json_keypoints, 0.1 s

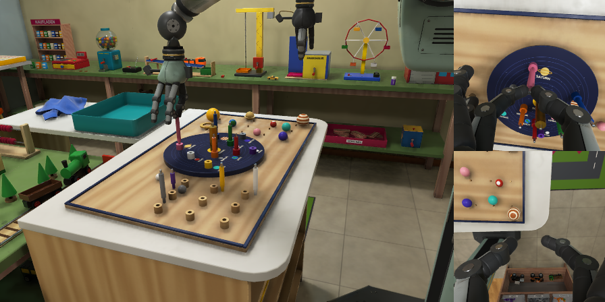R 409 -363 251, 0 0 -100, 10 -100 0, 31, tips 0 -25 145, 23 102 129, 0 23 146, -23 102 129. L 678 47 138, 0 8 -100, -2 -100 -8, 1, tips 0 11 145, 23 -78 145, 0 -8 146, -23 -78 145. Base. Camera 162 891 435, 36 -84 -40, -92 -38 -3
{"right": {"points": [408.8, -363.1, 371.0, 406.4, -337.4, 251.1, 411.4, -388.1, 250.9], "thumb": [0.0, -25.2, 144.8], "index": [23.0, 101.9, 129.4], "middle": [0.0, 23.4, 146.2], "ring": [-23.0, 101.9, 129.5]}, "left": {"points": [678.4, 38.1, 257.8, 677.9, 36.9, 137.3, 678.4, 57.8, 138.9], "thumb": [0.0, 10.6, 144.5], "index": [23.0, -77.6, 145.0], "middle": [0.0, -8.0, 146.1], "ring": [-23.0, -77.9, 145.1]}, "base": [0.0, 0.0, 0.000]}

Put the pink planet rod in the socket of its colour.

{"right": {"points": [408.9, -363.3, 370.9, 406.4, -337.7, 250.9, 411.4, -388.2, 250.8], "thumb": [0.0, -25.3, 144.5], "index": [23.0, 102.2, 129.2], "middle": [0.0, 23.3, 146.2], "ring": [-23.0, 102.2, 129.2]}, "left": {"points": [678.1, 38.5, 254.0, 677.6, 37.8, 133.6, 678.1, 57.7, 135.1], "thumb": [0.0, 1.6, 140.5], "index": [23.0, -77.1, 144.7], "middle": [0.0, 3.0, 141.1], "ring": [-23.0, -77.8, 145.2]}, "base": [0.1, 0.0, 0.000]}
